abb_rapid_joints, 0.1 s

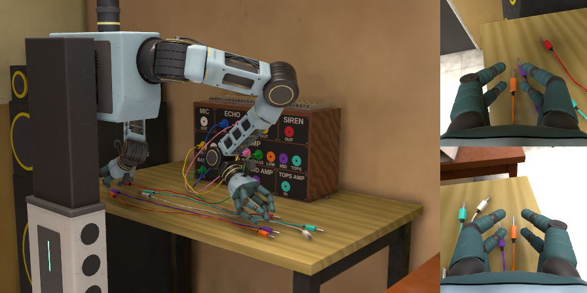R joints 80 43 -139 116 59 -101 -80, 257 -376 62, -13 -81 -57, -99 16 0, 23, tips 19 -20 131, 19 20 131, -19 20 131, -19 -20 131. L joints 74 10 -140 118 65 -108 -68, 234 241 63, 22 79 -57, 96 -26 0, 24, tips 19 20 131, 19 -20 131, -19 -20 131, -19 20 131. Torso joints 782. Base. Camera -915 -1268 511, 73 66 -18, 67 -75 0
T_ROB_R: MoveAbsJ [79.5,42.6,-139.3,116.3,59.4,-101.2,-79.8], vmax, fine, tool0;
T_ROB_R: g_MoveTo 23.3;
T_ROB_R: Set_thumb [18.6,-19.8,130.8];
T_ROB_R: Set_index [18.6,19.7,130.9];
T_ROB_R: Set_middle [-18.6,20.0,131.0];
T_ROB_R: Set_ring [-18.6,-20.2,131.0];
T_ROB_L: MoveAbsJ [73.6,10.1,-139.9,118.1,65.0,-108.2,-68.4], vmax, fine, tool0;
T_ROB_L: g_MoveTo 24.1;
T_ROB_L: Set_thumb [18.6,20.2,131.2];
T_ROB_L: Set_index [18.6,-20.1,131.1];
T_ROB_L: Set_middle [-18.6,-20.1,130.9];
T_ROB_L: Set_ring [-18.6,20.1,130.9];
Set_torso [781.9];
Set_base [0.0,0.0,0.0];

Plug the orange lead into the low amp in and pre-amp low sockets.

T_ROB_R: MoveAbsJ [76.5,43.8,-138.6,114.0,56.4,-100.3,-80.9], vmax, fine, tool0;
T_ROB_R: Set_thumb [18.6,-19.9,130.8];
T_ROB_R: Set_middle [-18.6,20.4,131.0];
T_ROB_R: Set_ring [-18.6,-20.5,130.9];
T_ROB_L: MoveAbsJ [71.6,9.1,-141.1,114.6,63.6,-106.7,-69.1], vmax, fine, tool0;
T_ROB_L: Set_thumb [18.5,20.4,130.6];
T_ROB_L: Set_middle [-18.6,-20.4,130.9];
T_ROB_L: Set_ring [-18.6,20.4,130.7];
Set_torso [780.9];
Set_base [-0.1,0.0,0.0];
